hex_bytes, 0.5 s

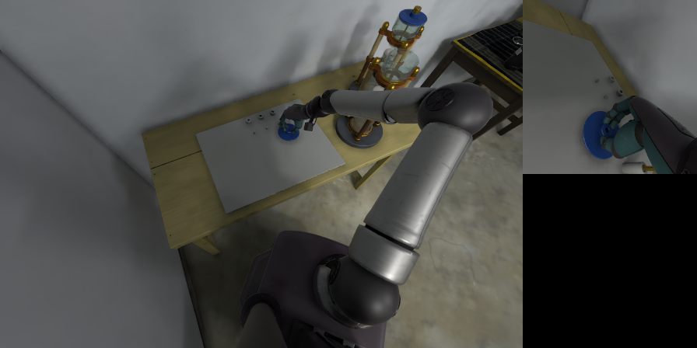R 116 714 567, -3 100 2, -86 -4 51, 18, tips 15 30 124, 24 64 125, 6 63 125, -10 40 60, -21 39 54. Camera 749, 0 89 45, 100 0 0

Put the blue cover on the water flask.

7F18114D77F07FF7F9F6880080080080080080080080080080280F7E37F88187D4
